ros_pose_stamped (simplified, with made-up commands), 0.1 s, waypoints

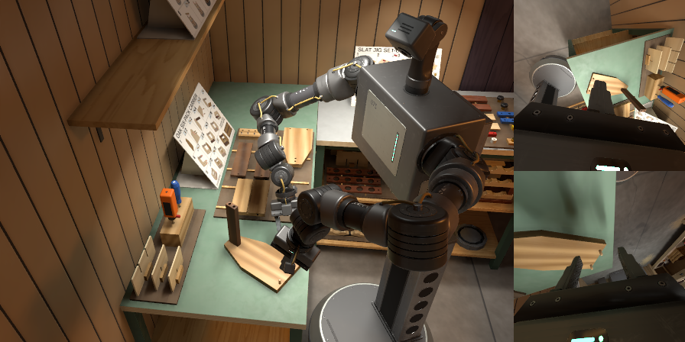R 380 -55 101, 1 50 -86, -94 31 17, 65. L 500 222 310, 20 -23 -95, 63 -72 31, 0. Base. Camera 745 920 1264, -19 -74 -65, -96 27 -3
right_pose: {position: {x: 0.3799, y: -0.0554, z: 0.1010}, orientation: {x: -0.548, y: 0.794, z: 0.213, w: 0.151}}
right_gripper: {position: 0.0654}
left_pose: {position: {x: 0.4999, y: 0.2218, z: 0.3100}, orientation: {x: 0.925, y: 0.347, z: 0.053, w: 0.146}}
left_gripper: {position: 0.0000}
base: {forward: 0.0000, left: 0.0000, turn_left: 0.000}

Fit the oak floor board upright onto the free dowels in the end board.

right_pose: {position: {x: 0.3665, y: -0.1111, z: 0.1122}, orientation: {x: -0.480, y: 0.820, z: 0.270, w: 0.154}}
right_gripper: {position: 0.1054}
left_pose: {position: {x: 0.4996, y: 0.2227, z: 0.3096}, orientation: {x: 0.926, y: 0.343, z: 0.053, w: 0.148}}
base: {forward: -0.0001, left: 0.0000, turn_left: 0.000}
